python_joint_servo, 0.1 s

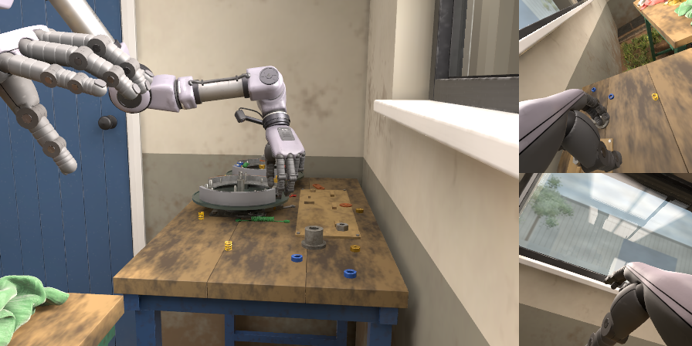R joints -37 8 140 6 -20 19, 381 -256 310, 70 26 -67, 71 -17 68, 96, tips 15 -12 123, 26 105 124, 5 106 125, -16 106 122, -40 102 103. L joints 19 27 76 55 -86 -67, 498 394 111, -6 8 -100, -46 88 10, 54, tips 15 -12 124, 24 -81 125, 5 -81 125, -11 -40 65, -27 -38 59. Torso joints 618. Base. Camera 577 -676 346, -11 98 -19, 99 11 0
right.servo_j([-0.649, 0.141, 2.450, 0.101, -0.346, 0.325])
right.gripper.move(0.096)
right.move_thumb(0.015, -0.012, 0.123)
right.move_index(0.026, 0.105, 0.124)
right.move_middle(0.005, 0.106, 0.125)
right.move_ring(-0.016, 0.106, 0.122)
right.move_little(-0.040, 0.102, 0.103)
left.servo_j([0.338, 0.466, 1.334, 0.956, -1.502, -1.174])
left.gripper.move(0.054)
left.move_thumb(0.015, -0.012, 0.124)
left.move_index(0.024, -0.081, 0.125)
left.move_middle(0.005, -0.081, 0.125)
left.move_ring(-0.011, -0.040, 0.065)
left.move_little(-0.027, -0.038, 0.059)
torso.move(0.618)
base.move(0.000, 0.000, 0.000)

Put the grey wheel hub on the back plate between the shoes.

right.servo_j([-0.650, 0.144, 2.450, 0.102, -0.345, 0.327])
left.servo_j([0.392, 0.332, 1.277, 0.789, -1.333, -0.981])
left.move_index(0.024, -0.082, 0.125)
left.move_middle(0.005, -0.082, 0.125)
left.move_ring(-0.012, -0.041, 0.065)
